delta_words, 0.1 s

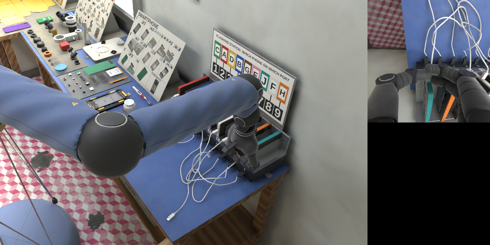R 210 884 818, 9 97 23, -58 -14 81, 0, tips 0 -11 158, 15 1 157, -15 15 163. Base. Camera 1001, 1 66 75, 100 -1 0

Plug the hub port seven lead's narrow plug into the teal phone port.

R right 1 down 2 near 1 tipaway 3 ccw 3 tipleft 1t500508496i500498499m500488493 B500500500
